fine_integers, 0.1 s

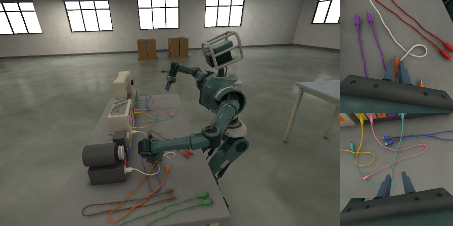R 356 -370 172, 37 7 -93, 17 -99 0, 29. L 490 344 20, -22 -57 -79, -93 36 0, 13. Base. Camera 481 1107 672, -9 -89 -45, -99 11 -3
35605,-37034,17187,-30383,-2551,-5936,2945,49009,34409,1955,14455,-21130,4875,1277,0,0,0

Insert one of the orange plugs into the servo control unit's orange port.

35603,-37035,17189,-30383,-2550,-5937,2945,49021,34412,1985,14450,-21132,4881,7,1,3,1
